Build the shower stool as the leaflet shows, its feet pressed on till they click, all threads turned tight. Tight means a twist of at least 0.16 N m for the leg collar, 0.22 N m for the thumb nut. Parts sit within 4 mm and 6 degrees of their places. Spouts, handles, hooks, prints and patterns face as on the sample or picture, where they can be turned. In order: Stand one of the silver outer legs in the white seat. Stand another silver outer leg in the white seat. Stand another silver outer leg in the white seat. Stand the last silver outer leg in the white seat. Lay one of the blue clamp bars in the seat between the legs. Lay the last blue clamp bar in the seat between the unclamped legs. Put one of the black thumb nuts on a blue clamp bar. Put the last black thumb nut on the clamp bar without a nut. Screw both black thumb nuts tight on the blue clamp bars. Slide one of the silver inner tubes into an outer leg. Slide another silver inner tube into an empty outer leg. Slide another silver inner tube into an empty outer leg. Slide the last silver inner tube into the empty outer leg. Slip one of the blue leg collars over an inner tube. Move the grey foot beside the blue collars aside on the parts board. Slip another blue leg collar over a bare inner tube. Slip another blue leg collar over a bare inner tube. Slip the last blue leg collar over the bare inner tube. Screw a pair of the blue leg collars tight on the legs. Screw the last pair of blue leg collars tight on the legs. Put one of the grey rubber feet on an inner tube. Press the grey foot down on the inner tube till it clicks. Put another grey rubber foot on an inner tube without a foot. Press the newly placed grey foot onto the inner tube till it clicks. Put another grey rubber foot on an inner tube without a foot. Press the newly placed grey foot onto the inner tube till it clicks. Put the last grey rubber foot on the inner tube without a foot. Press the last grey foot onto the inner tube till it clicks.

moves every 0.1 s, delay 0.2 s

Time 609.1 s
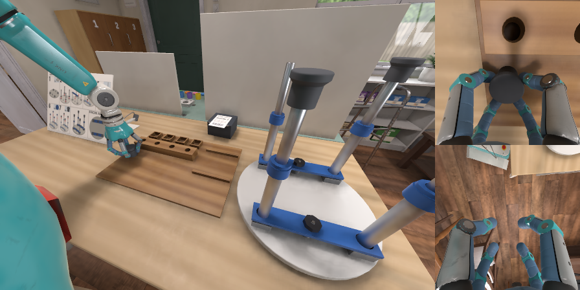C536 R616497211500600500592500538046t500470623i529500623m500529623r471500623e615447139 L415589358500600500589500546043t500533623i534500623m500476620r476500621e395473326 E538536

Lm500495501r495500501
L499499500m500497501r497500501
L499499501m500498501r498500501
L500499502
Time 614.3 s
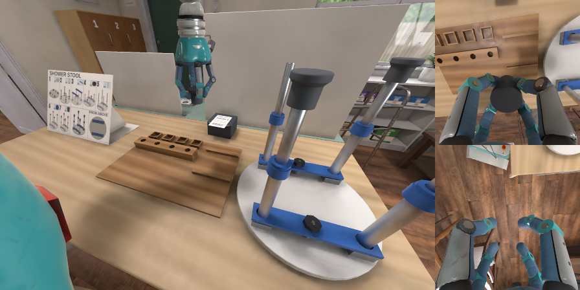C536 R616497211500600500592500538046t500470623i529500623m500529623r471500623e615447139 L489530350500600500595501532027t500520623i521500623m500479623r480500623e421455337 E538536

L543468492500502500500
L543468492500502500500
L543469492500503500500
L543469492500503500500
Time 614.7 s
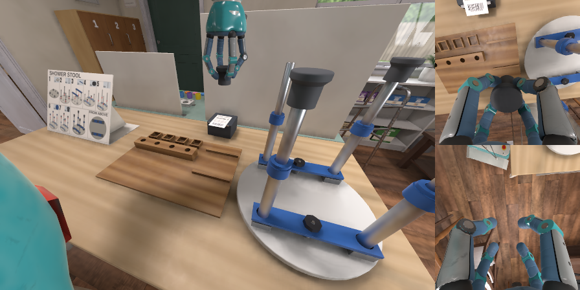C536 R616497211500600500592500538046t500470623i529500623m500529623r471500623e615447139 L508517347500600500596500529027t500520623i521500623m500479623r480500623e437450339 E538536

L542469493500502500500
L540470493500502499500
L533475493500502499500i489499495m501510496r509499496
L524481494500502500500
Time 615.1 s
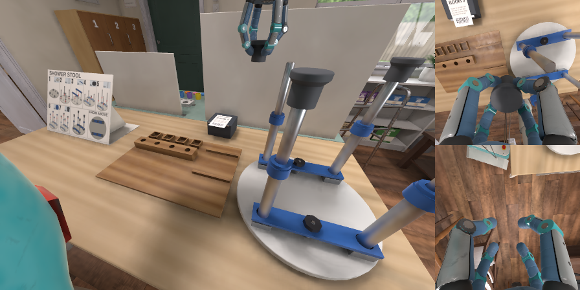C536 R616497211500600500592500538046t500470623i529500623m500529623r471500623e615447138 L527504344500600500597500525027t500520623i521500623m500479623r480500623e455446337 E538536

L514488497
Lm501510496r509499496
L500498499m501511496r509499496
hold
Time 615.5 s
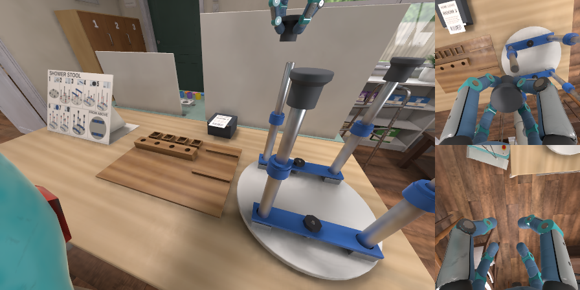C536 R616497211500600500592500538046t500470623i529500623m500529623r471500623e615447139 L538496343500600500597500522027t500520623i521500623m500479623r480500622e466444333 E538536

hold
L504505500t500493497i488499495m501512496r510499496
L508511500t500492497i488499495m501512496r511499496
L509514500i487499495m501512495r511499496
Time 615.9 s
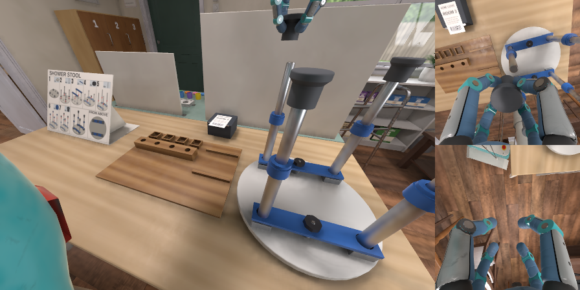C536 R616497211500600500592500538046t500470623i529500623m500529623r471500623e615447139 L539496343500600500597500523027t500520623i521500623m500479623r480500622e467444333 E538536

L508513500m501512494r511499495
L505512500i487499495m501512495r511499495
L502510499t500492496i487499494m501512495r511499495
L500505500i487499494m501512495r511499495
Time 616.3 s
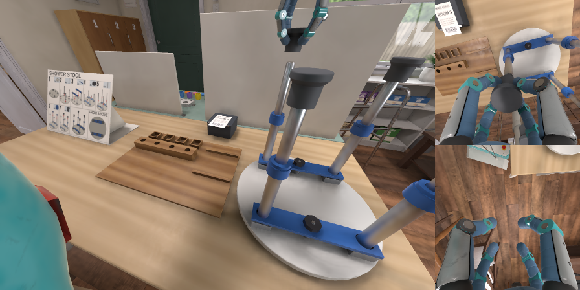C536 R616497211500600500592500538046t500470623i529500623m500529623r471500623e615447138 L542501343500600500597500523027t500520623i521500623m500480623r480500623e470447333 E538536

Li487499494m501512495r511499495
Li487499494m501512495r511499495
Li487499494m502512494r511499495
Li487499494m502513494r511499495
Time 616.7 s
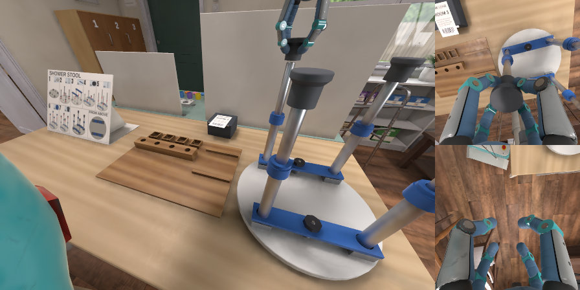C536 R616497211500600500592500538046t500470623i529500623m500529623r471500623e615447138 L543504343500600500597500522027t500520623i521500623m500479623r480500623e471449333 E538536

Li487499494m502513494r511499495
L499500499m502513495r512499495
L499502499i487499495m502513495r512499495
L499504499i487499495m502513495r512499495
L500504499i487499494m502513494r512499495
L500504499i486499494m502513494r511499495
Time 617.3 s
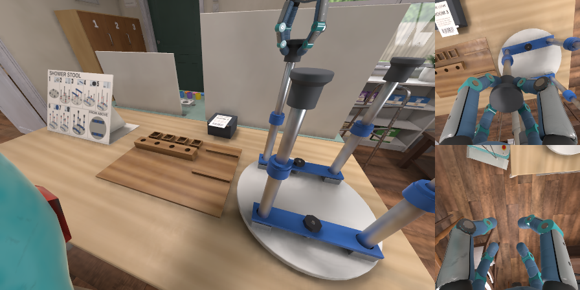C536 R616497211500600500592500538046t500470623i529500623m500529623r471500623e615447139 L543505343500600500597500523028t500520623i521500623m500479623r480500623e471449333 E538536

L500504500i486499494m502513494r511499495
L499504500i487499494m502513494r512499495
L499504499i487499494m502513495r512499495
L499504499i487499494m502513495r512499495
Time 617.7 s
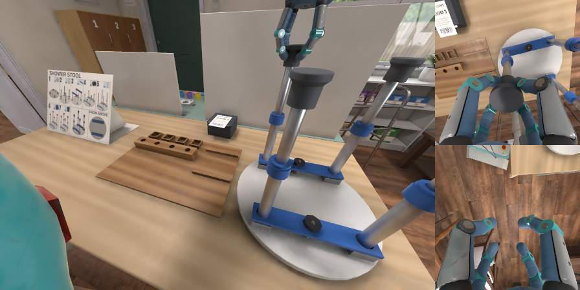C536 R616497211500600500592500538046t500470623i529500623m500529623r471500623e615447139 L543508343500600500597500523028t500520623i521500623m500479623r480500623e471450333 E538536

L499504499i487499495m502513495r511499495
L500504499i487499495m502513495r511499495
L500504499i487499494m502513494r512499495
L500504499i486499494m502513494r511499495
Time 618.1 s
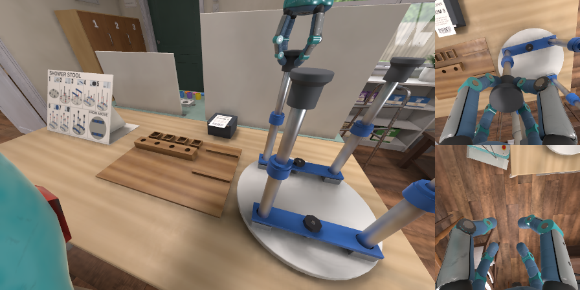C536 R616497211500600500592500538046t500470623i529500623m500529623r471500623e615447138 L543510343500600500597500522028t500520623i521500623m500479623r480500623e471451334 E538536

L499504499i486499494m502513494r511499495
L499502500i486499494m502513494r511499495
L499498500t500490496i485499493m502514494r513499494
Li485499493m502515494r514499494
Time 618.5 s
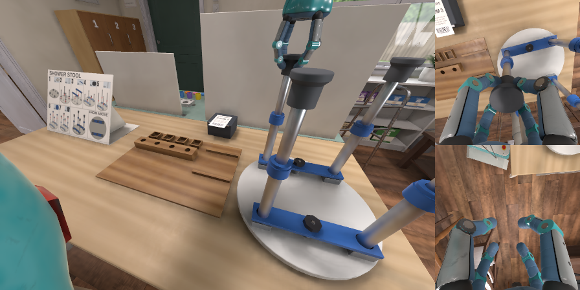C536 R616497211500600500592500538046t500470623i529500623m500529623r471500623e615447139 L543512343500600500597500522028t500520623i521500623m500479623r480500623e471452334 E538536

Li485499493m502515494r514499494
Li485499493m502515494r514499494
Li485499494m502515494r514499494
Li485499494m502515494r514499494
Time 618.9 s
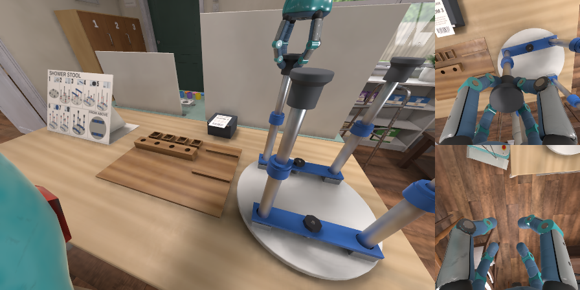C536 R616497211500600500592500538046t500470623i529500623m500529623r471500623e615447138 L543512343500600500597500522028t500520623i521500623m500479623r480500623e471452334 E538536

Lt500492497i487499495m502512495r511499495
Lt500497499i495500498m501505498r504500498
L500499499500501500500t500501500i501500500m500499500r499500500
L500499499500502500500t500502500i502500500m500498500r498500500
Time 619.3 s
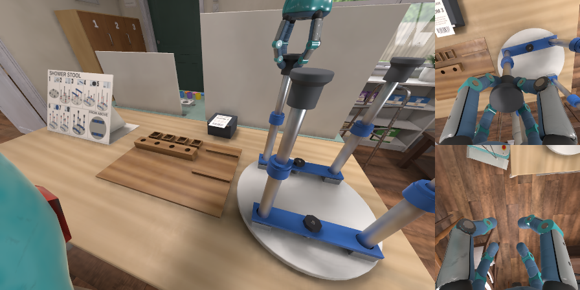C536 R616497211500600500592500538046t500470623i529500623m500529623r471500623e615447138 L543512343500600500597500522028t500520623i522500623m500479623r480500623e471452334 E538536

L499500499500502500500t500503500i503500500m500497500r497500500
L499506500500500500500t500504500i504500500m500496500r496500500
L499514500500498500500t500511500i511500500m500489500r489500500
L500520500500498500500t500511500m500489500r489500500
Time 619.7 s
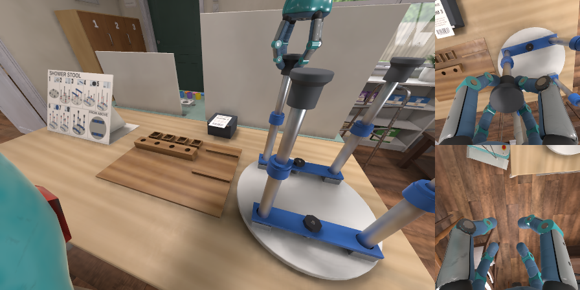C536 R616497211500600500592500538046t500470623i529500623m500529623r471500623e615447139 L543512343500600500598500520034t500523623i524500623m500476623r477500623e471452334 E538536

L500521499r491500500
L500520499
L499518499
L499512500i501500500
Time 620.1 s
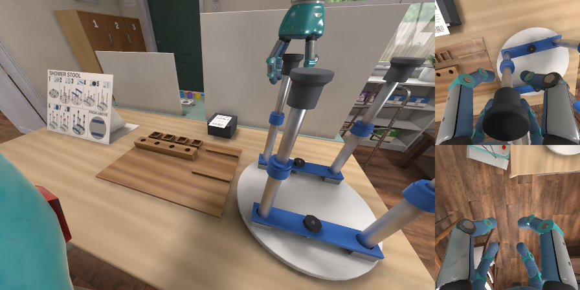C536 R616497211500600500592500538046t500470623i529500623m500529623r471500623e615447138 L543521343500600500597500523055t500534623i534500623m500466623r467500623e472456334 E538536

L499507499
L500505499
L500505499
L500505500
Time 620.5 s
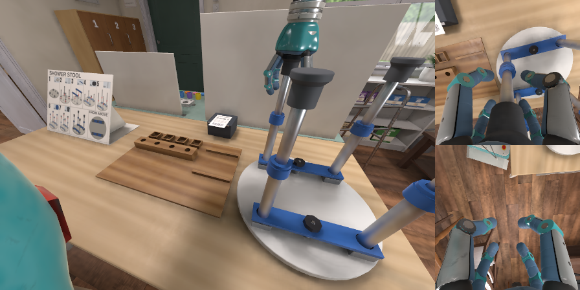C536 R616497211500600500592500538046t500470623i529500623m500529623r471500623e615447138 L543526343500600500597500523057t500535623i535500623m500465623r465500623e472460335 E538536

L499508500
L499510500
L498513500
L498515500
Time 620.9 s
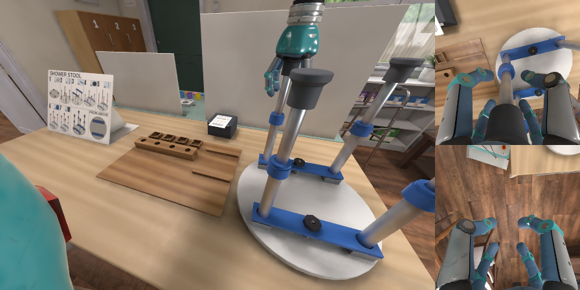C536 R616497211500600500592500538046t500470623i529500623m500529623r471500623e616447139 L543527343501600500597499523057t500535623i535500623m500465623r465500623e472460335 E538536

L498517500
L498517500
hold
hold
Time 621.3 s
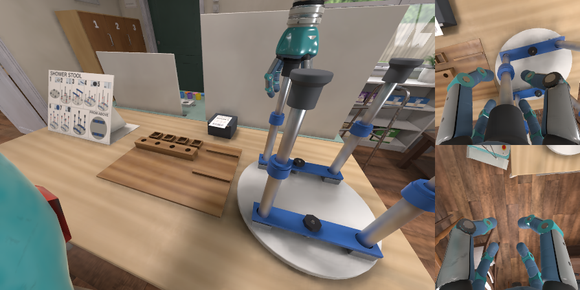C536 R616497211500600500592499538046t500470623i529500623m500529623r471500623e616447139 L544527343501600500597499523057t500535623i535500623m500465623r465500623e473461335 E538536

L497508500
L497497500
L498479500
L499460500
L499448498
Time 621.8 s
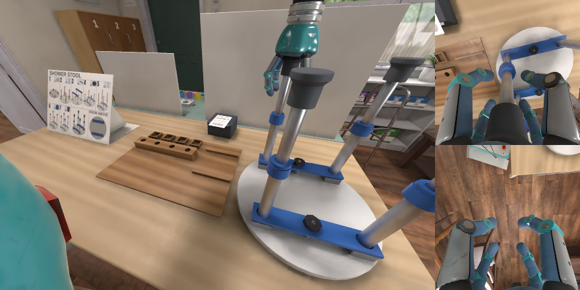C536 R616497211500600500592500538046t500470623i529500623m500529623r471500623e615447138 L543526343500600500597501523057t500535623i535500623m500465623r465500623e472460335 E538536

L497448496
L490455489
L480465482
L467476479
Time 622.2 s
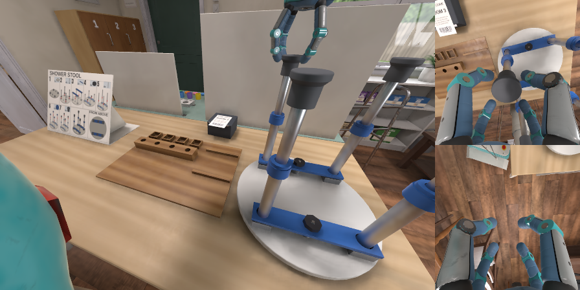C536 R616497211500600500592500538046t500470623i529500623m500529623r471500623e615447139 L542506342500600500597500523057t500535623i535500623m500465623r465500623e471451334 E538536

L458485482501500500500
L455489495
L459491509e459492503
L469494514
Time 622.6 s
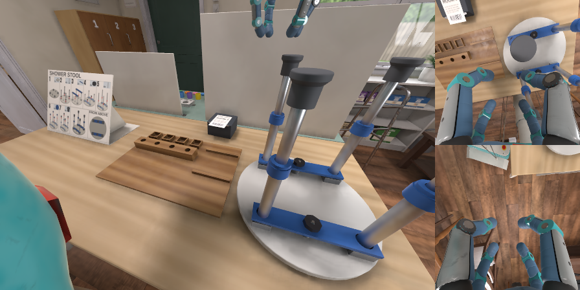C536 R616497211500600500592500538046t500470623i529500623m500529623r471500623e615447139 L528497334500600501597500522057t500535623i535500623m500465623r465500623e457443336 E538536

L480495512
L490497506
hold
hold
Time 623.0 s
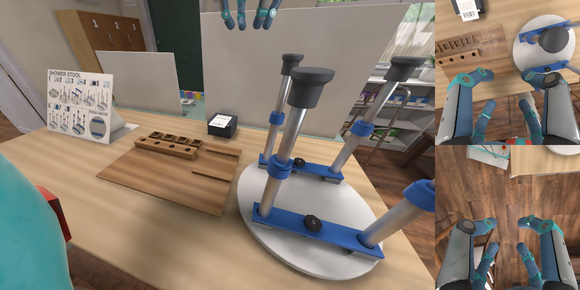C536 R616497211500600500592500538046t500470623i529500623m500529623r471500623e615447139 L516494340500600500597500523057t500535623i535500623m500465623r465500623e443441337 E538536

hold
hold
hold
hold
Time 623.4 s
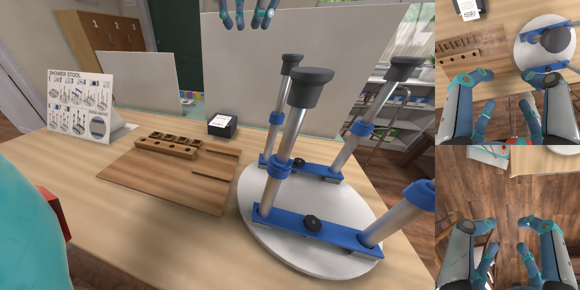C536 R616497211500600500592500538046t500470623i529500623m500529623r471500623e615447139 L516494340500600500597500523057t500535623i535500623m500465623r465500623e443441337 E538536

hold
hold
hold
hold
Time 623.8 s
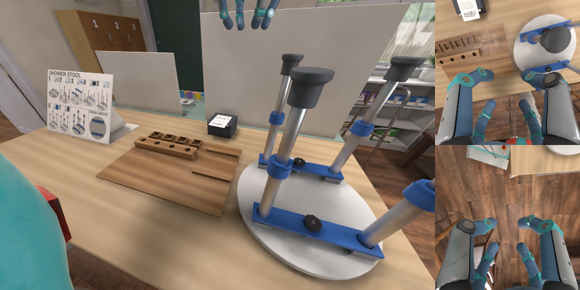C536 R616497211500600500592500538046t500470623i529500623m500529623r471500623e615447139 L516494340500600500597500523057t500535623i535500623m500465623r465500623e443441337 E538536

done
